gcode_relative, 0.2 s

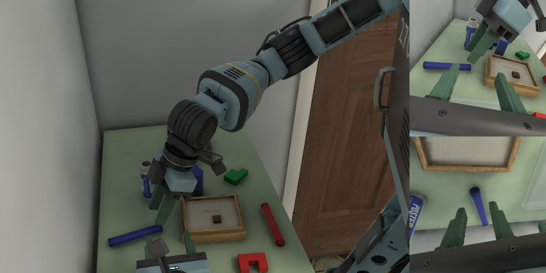R 486 69 817, 31 22 -92, -57 82 0, 35. L 434 158 840, 37 -90 -25, -93 -38 0, 56. Base. Camera 261 620 1405, 19 -80 -57, -98 -22 -1

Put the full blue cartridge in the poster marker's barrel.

T1 G91 G1 X-0.7 Y-0.8 Z-24.0 A0.0 B0.0 C0.6 S35.2
